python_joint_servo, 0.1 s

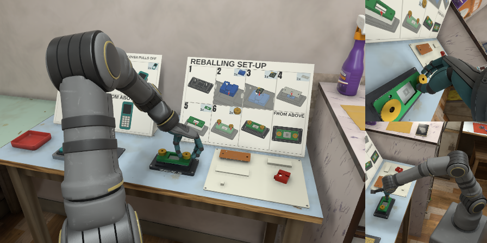R joints -50 23 -25 107 -34 53 105, 473 107 44, -1 0 -100, 55 -83 0, 27, tips 12 19 105, 20 59 106, 5 58 105. Torso joints 428. Base. Camera -111 -244 504, 75 47 -46, 53 -85 -1
arm.servo_j([-0.873, 0.404, -0.437, 1.860, -0.598, 0.933, 1.826])
arm.gripper.move(0.027)
arm.move_thumb(0.012, 0.019, 0.105)
arm.move_index(0.020, 0.059, 0.106)
arm.move_middle(0.005, 0.058, 0.105)
torso.move(0.428)
base.move(0.000, 0.000, 0.000)

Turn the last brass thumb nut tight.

arm.servo_j([-0.801, 0.207, -0.423, 2.117, -0.804, 0.483, 1.423])
arm.gripper.move(0.026)
arm.move_thumb(0.012, 0.020, 0.105)
arm.move_index(0.020, 0.058, 0.106)
arm.move_middle(0.006, 0.059, 0.105)
